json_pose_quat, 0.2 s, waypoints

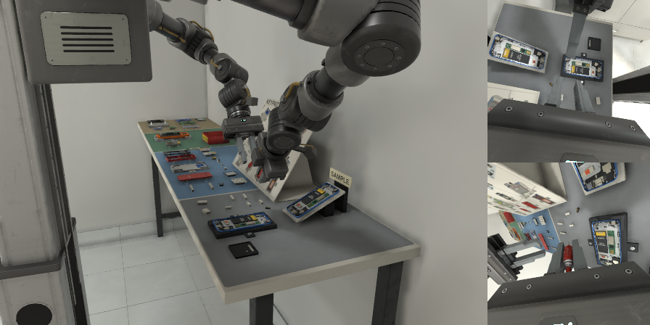R 402 62 130, 1 69 -72, -1 -72 -69, 15. L 395 147 153, 3 -63 -77, -100 -1 -4, 22. Base. Camera 106 -773 430, 27 92 -29, 96 -28 0
{"right": {"position": [0.402, 0.062, 0.130], "rotation": [0.372, -0.928, 0.004, -0.003], "gripper": 0.015}, "left": {"position": [0.395, 0.147, 0.153], "rotation": [0.225, 0.665, -0.666, 0.251], "gripper": 0.022}, "base": [0.000, 0.000, 0.000]}

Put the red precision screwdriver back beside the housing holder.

{"right": {"position": [0.401, 0.062, 0.130], "rotation": [0.372, -0.928, 0.005, -0.003], "gripper": 0.000}, "left": {"position": [0.401, 0.107, 0.139], "rotation": [0.265, 0.655, -0.654, 0.269]}}
